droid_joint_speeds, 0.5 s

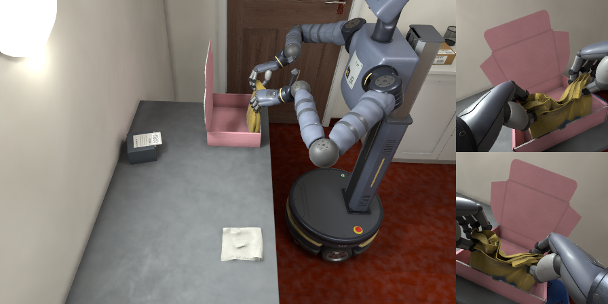R joints 60 46 -69 133 24 -76 88, 498 -75 968, 26 35 -90, 96 -3 27, 4, tips 15 37 124, 21 55 125, 4 57 125, -12 50 122, -27 53 109. L joints 68 44 -79 132 23 -73 94, 495 46 966, 25 -37 -90, -96 2 -28, 3, tips 14 -38 123, 21 -55 125, 4 -57 125, -12 -50 122, -27 -53 110. Torso joints 665. Base. Camera 605 1259 1879, 1 -71 -70, -100 -2 1

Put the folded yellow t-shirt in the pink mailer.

[0.04, -0.02, -0.02, -0.19, 0.15, 0.11, -0.06, 1.00, 0.000, 0.000, 0.000, 0.000, 0.000, 0.000, 0.000, 0.000, 0.000, 0.000, 0.000, 0.000, 0.000, 0.000, 0.000, -0.02, -0.02, 0.00, -0.15, 0.09, 0.10, -0.06, 1.00, 0.000, 0.000, 0.000, 0.000, 0.000, 0.000, 0.000, 0.000, 0.000, 0.000, 0.000, 0.000, 0.000, 0.000, 0.000, 0.001, 0.000, 0.000, 0.000]
